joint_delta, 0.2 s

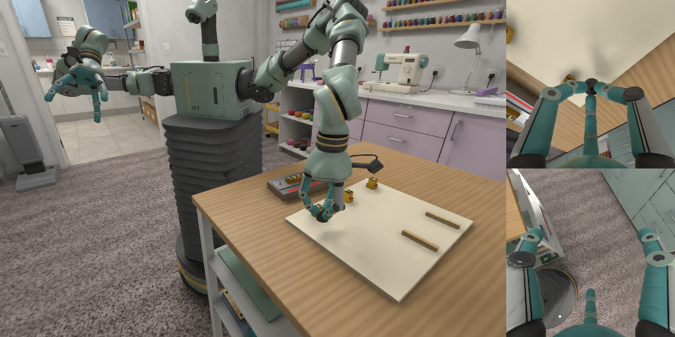R joints 87 63 -45 141 -127 110 -48, 419 -220 1025, 61 31 -73, 10 -95 -31, 142, tips 0 -82 147, 71 41 147, -71 41 147. L joints -39 136 1 89 -60 60 23, 465 492 843, 0 0 -100, 78 63 0, 14, tips 0 15 145, 13 -7 146, -12 -7 146. Torso joints 226. Base. Camera 946 503 1166, -85 -31 -43, -34 94 -1

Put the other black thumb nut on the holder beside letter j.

R499501500500500499500500 L578521458604498470775486t500493497i488506493m512506493 B500500500
